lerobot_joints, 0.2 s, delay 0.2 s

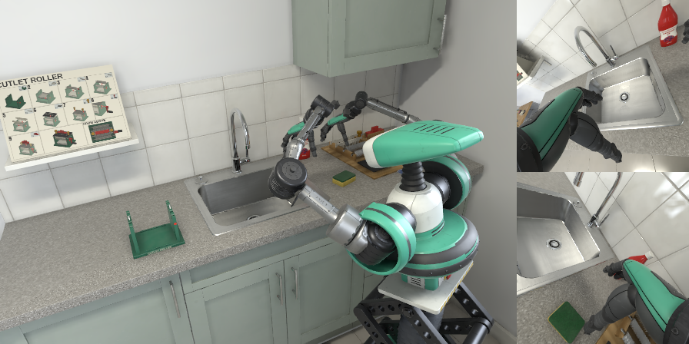R joints 118 68 -83 96 88 -78 20, 557 -313 1110, 0 1 -100, 98 18 0, 96, tips 15 -12 123, 21 106 124, 4 106 125, -13 107 122, -28 104 102. L joints 131 20 -82 90 85 -96 69, 496 -12 1196, 0 0 -100, -100 0 0, 96, tips 15 12 123, 21 -106 124, 4 -106 125, -13 -107 122, -28 -104 102. Torso joints 210. Base. Camera -340 1003 1805, 65 -60 -47, -71 -70 -7
{"right_j1.pos": 117.5, "right_j2.pos": 67.9, "right_j3.pos": -82.6, "right_j4.pos": 96.5, "right_j5.pos": 88.1, "right_j6.pos": -78.1, "right_j7.pos": 19.5, "right_grip.pos": 100, "right_thumb_x.pos": 14.9, "right_thumb_y.pos": -12.0, "right_thumb_z.pos": 123.1, "right_index_x.pos": 21.1, "right_index_y.pos": 105.7, "right_index_z.pos": 124.2, "right_middle_x.pos": 3.9, "right_middle_y.pos": 106.3, "right_middle_z.pos": 125.3, "right_ring_x.pos": -12.5, "right_ring_y.pos": 106.7, "right_ring_z.pos": 121.6, "right_little_x.pos": -28.2, "right_little_y.pos": 104.4, "right_little_z.pos": 102.2, "left_j1.pos": 130.8, "left_j2.pos": 20.3, "left_j3.pos": -81.7, "left_j4.pos": 90.1, "left_j5.pos": 84.7, "left_j6.pos": -96.3, "left_j7.pos": 69.2, "left_grip.pos": 100, "left_thumb_x.pos": 15.1, "left_thumb_y.pos": 12.0, "left_thumb_z.pos": 123.1, "left_index_x.pos": 21.1, "left_index_y.pos": -105.7, "left_index_z.pos": 124.2, "left_middle_x.pos": 4.0, "left_middle_y.pos": -106.2, "left_middle_z.pos": 125.3, "left_ring_x.pos": -12.5, "left_ring_y.pos": -106.9, "left_ring_z.pos": 121.6, "left_little_x.pos": -28.1, "left_little_y.pos": -104.4, "left_little_z.pos": 102.2, "t1.pos": 210.4, "forward.pos": 0.0, "left.pos": 0.0, "turn_left.pos": 0.0}

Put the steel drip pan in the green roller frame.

{"right_j1.pos": 117.5, "right_j2.pos": 68.1, "right_j3.pos": -82.6, "right_j4.pos": 96.4, "right_j5.pos": 88.3, "right_j6.pos": -78.0, "right_j7.pos": 19.4, "right_grip.pos": 100, "right_thumb_x.pos": 14.9, "right_thumb_y.pos": -12.0, "right_thumb_z.pos": 123.1, "right_index_x.pos": 21.1, "right_index_y.pos": 105.6, "right_index_z.pos": 124.3, "right_middle_x.pos": 3.9, "right_middle_y.pos": 106.3, "right_middle_z.pos": 125.3, "right_ring_x.pos": -12.6, "right_ring_y.pos": 106.7, "right_ring_z.pos": 121.6, "right_little_x.pos": -28.2, "right_little_y.pos": 104.3, "right_little_z.pos": 102.2, "left_j1.pos": 130.9, "left_j2.pos": 20.1, "left_j3.pos": -81.7, "left_j4.pos": 89.9, "left_j5.pos": 84.7, "left_j6.pos": -96.4, "left_j7.pos": 69.2, "left_grip.pos": 100, "left_thumb_x.pos": 15.1, "left_thumb_y.pos": 12.0, "left_thumb_z.pos": 123.1, "left_index_x.pos": 21.1, "left_index_y.pos": -105.7, "left_index_z.pos": 124.2, "left_middle_x.pos": 4.0, "left_middle_y.pos": -106.2, "left_middle_z.pos": 125.3, "left_ring_x.pos": -12.5, "left_ring_y.pos": -106.9, "left_ring_z.pos": 121.6, "left_little_x.pos": -28.1, "left_little_y.pos": -104.4, "left_little_z.pos": 102.2, "t1.pos": 210.4, "forward.pos": 21.7, "left.pos": -28.5, "turn_left.pos": -9.7}
